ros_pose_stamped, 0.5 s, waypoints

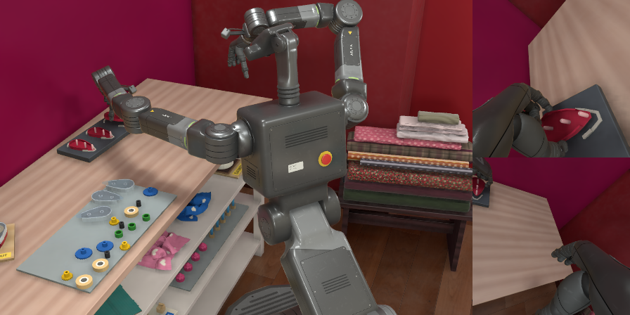R 436 -22 1098, 0 0 -100, 100 0 0, 96, tips 15 -12 123, 21 106 124, 4 106 125, -13 107 122, -28 104 102. L 749 352 874, 13 16 -98, -78 62 0, 33, tips 16 -14 125, 15 -79 125, 6 -44 66, -10 -42 59, -22 -41 53. Base. Camera -1387 873 1941, 78 -37 -51, -44 -90 -1
right_pose: {position: {x: 0.4361, y: -0.0224, z: 1.0979}, orientation: {x: -0.707, y: -0.707, z: 0.001, w: 0.000}}
right_gripper: {position: 0.0960}
right_thumb: {thumb_x: 0.0149, thumb_y: -0.0120, thumb_z: 0.1231}
right_index: {index_x: 0.0211, index_y: 0.1056, index_z: 0.1242}
right_middle: {middle_x: 0.0039, middle_y: 0.1063, middle_z: 0.1253}
right_ring: {ring_x: -0.0125, ring_y: 0.1067, ring_z: 0.1216}
right_little: {little_x: -0.0282, little_y: 0.1043, little_z: 0.1022}
left_pose: {position: {x: 0.7489, y: 0.3520, z: 0.8742}, orientation: {x: -0.431, y: 0.897, z: 0.045, w: 0.093}}
left_gripper: {position: 0.0330}
left_thumb: {thumb_x: 0.0157, thumb_y: -0.0136, thumb_z: 0.1247}
left_index: {index_x: 0.0154, index_y: -0.0789, index_z: 0.1253}
left_middle: {middle_x: 0.0062, middle_y: -0.0444, middle_z: 0.0663}
left_ring: {ring_x: -0.0103, ring_y: -0.0416, ring_z: 0.0593}
left_little: {little_x: -0.0217, little_y: -0.0411, little_z: 0.0535}
base: {forward: 0.0000, left: 0.0000, turn_left: 0.000}

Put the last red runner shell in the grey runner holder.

right_pose: {position: {x: 0.4362, y: -0.0224, z: 1.0979}, orientation: {x: -0.707, y: -0.707, z: 0.001, w: 0.000}}
left_pose: {position: {x: 0.7511, y: 0.3529, z: 0.8627}, orientation: {x: -0.422, y: 0.897, z: 0.047, w: 0.123}}
left_gripper: {position: 0.0182}
left_thumb: {thumb_x: 0.0161, thumb_y: -0.0195, thumb_z: 0.1245}
left_index: {index_x: 0.0152, index_y: -0.0741, index_z: 0.1256}
left_middle: {middle_x: 0.0062, middle_y: -0.0445, middle_z: 0.0663}
left_ring: {ring_x: -0.0105, ring_y: -0.0418, ring_z: 0.0592}
left_little: {little_x: -0.0209, little_y: -0.0402, little_z: 0.0540}
base: {forward: 0.0001, left: 0.0000, turn_left: 0.000}
